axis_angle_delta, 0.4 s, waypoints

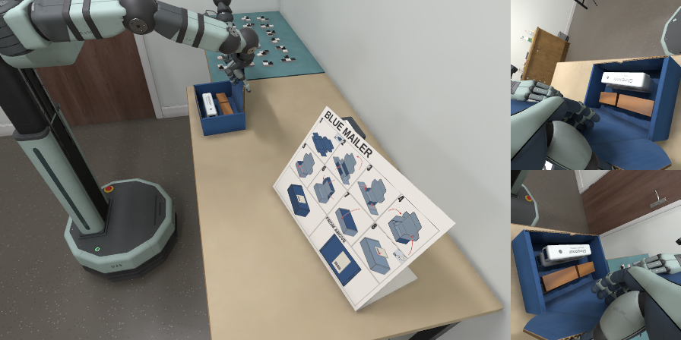R 622 -100 969, 24 0 -97, -44 89 -11, 67, tips 11 -7 104, 17 73 105, 4 74 105, -11 76 102. L 611 132 970, 25 2 -97, 31 95 10, 69, tips 11 7 104, 17 -74 105, 3 -75 105, -9 -81 102. Base. Camera 491 -1037 1511, 14 69 -71, 98 -19 1

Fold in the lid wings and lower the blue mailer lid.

right position: -0.5 0.1 0.0; rotation: 0.23 0.00 -0.97 3.7; gripper: 5.9; thumb: 0.1 0.1 0.1; index: 0.0 -0.8 0.0; middle: 0.0 -0.8 0.0; ring: 0.0 -0.6 0.0
left position: -0.4 -0.2 0.0; rotation: -0.21 -0.03 0.98 4.0; gripper: 6.1; thumb: 0.2 -0.2 0.1; index: 0.0 0.7 0.0; middle: 0.0 0.8 0.1; ring: -0.1 0.6 0.0
base: 0.0 0.0 0.0
